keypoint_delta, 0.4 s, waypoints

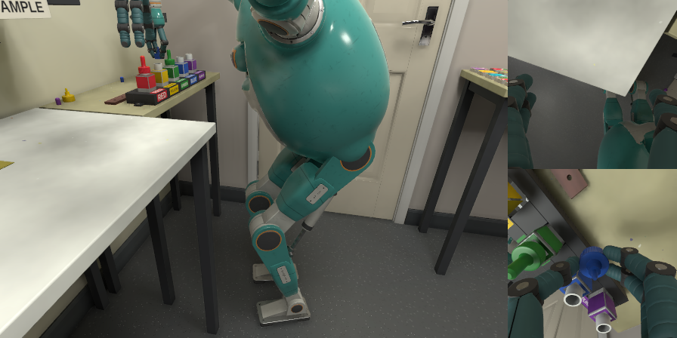R -347 140 1182, 0 100 1, -71 -1 70, 24, tips 0 -21 145, 12 20 146, -12 21 146. L -210 41 622, 0 100 0, -10 0 100, 126, tips 0 75 145, 12 -74 147, -12 -74 147. Base. Camera 1056, 0 46 89, 100 -1 0

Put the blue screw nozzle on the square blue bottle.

R540486514500500533502501467t500514495i500490497m500490497 L500500500500500500500500500 B500500501
